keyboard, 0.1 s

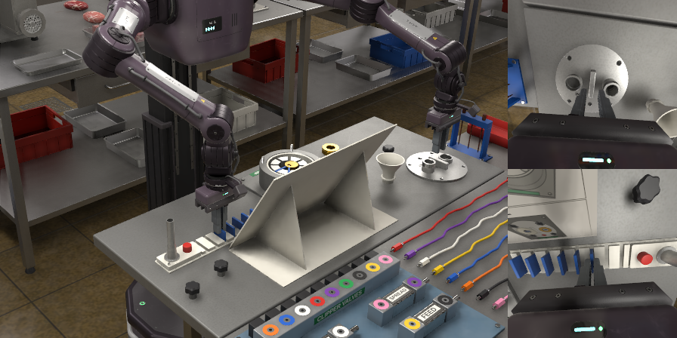R -71 973 1458, 0 100 0, -74 0 -67, 5. L 554 943 1845, 0 100 0, -73 0 -69, 21. Base. Camera 1013, 1 49 87, 100 -1 0

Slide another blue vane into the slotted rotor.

R> r7 x5
